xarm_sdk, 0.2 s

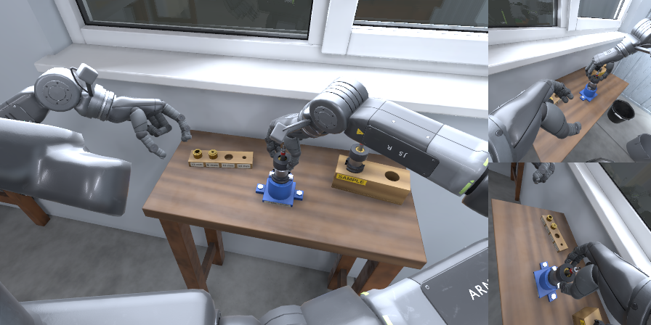R 473 -282 127, 0 0 -100, 89 46 0, 37, tips 15 20 124, 24 72 125, 6 72 125, -10 40 65, -21 39 59. L 475 -45 187, -44 -52 -73, -76 65 0, 52, tips 15 -13 124, 24 -80 125, 7 -80 125, -10 -41 66, -22 -39 60. Camera 8 -175 586, 71 -3 -71, -7 -100 -2
right.set_servo_cartesian([472.6, -282.2, 127.0, 180.0, 0.0, 117.3])
right.set_gripper_position(326)
right.move_thumb(14.9, 20.1, 124.1)
right.move_index(24.0, 72.1, 125.3)
right.move_middle(6.1, 71.8, 125.2)
right.move_ring(-9.7, 39.7, 65.5)
right.move_little(-21.3, 38.9, 59.1)
left.set_servo_cartesian([475.4, -45.4, 187.3, -179.9, -43.0, -130.9])
left.set_gripper_position(457)
left.move_thumb(15.1, -13.4, 124.0)
left.move_index(24.1, -80.1, 125.1)
left.move_middle(6.7, -79.8, 125.1)
left.move_ring(-10.1, -40.6, 66.3)
left.move_little(-21.7, -38.9, 59.8)

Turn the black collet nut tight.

right.set_servo_cartesian([472.1, -281.5, 126.6, 180.0, -0.1, 114.8])
right.set_gripper_position(187)
right.move_thumb(15.8, 31.2, 122.3)
right.move_index(23.1, 65.2, 124.3)
right.move_middle(6.3, 66.2, 124.1)
right.move_ring(-9.7, 39.8, 62.9)
right.move_little(-20.3, 38.8, 56.5)
left.set_servo_cartesian([475.6, -45.5, 187.1, -179.9, -43.0, -130.9])
left.set_gripper_position(455)
left.move_thumb(15.0, -13.9, 124.0)
left.move_index(24.1, -80.2, 125.1)
left.move_ring(-10.2, -40.7, 66.4)
left.move_little(-21.4, -38.9, 59.8)
